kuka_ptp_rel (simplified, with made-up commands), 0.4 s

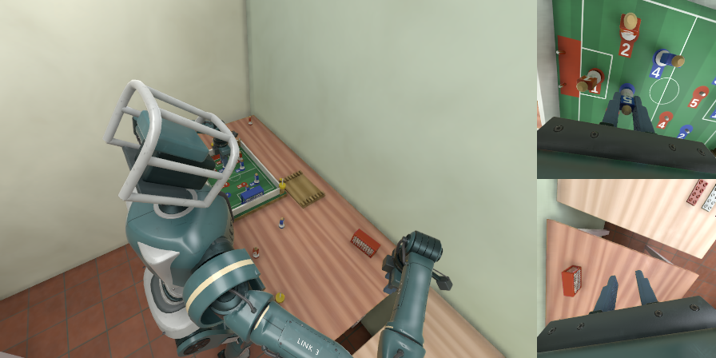R joints 98 68 -90 95 -87 96 -96, 461 -388 208, 1 0 -100, -84 -54 -1, 32. L joints 92 93 -107 108 85 -75 16, 338 479 71, 0 1 -100, 0 -100 -1, 21. Torso joints 387. Base. Camera 8 -433 925, 38 58 -72, 84 -54 1

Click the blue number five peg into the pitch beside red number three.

R: PTP_REL {A1 0.01, A2 -0.21, A3 -0.02, A4 -0.12, A5 -0.02, A6 0.06, A7 0.09}
L: PTP_REL {A1 -1.77, A2 -0.98, A3 -1.27, A4 -1.09, A5 -0.55, A6 2.97, A7 0.11}
L: GRIP(0.0)
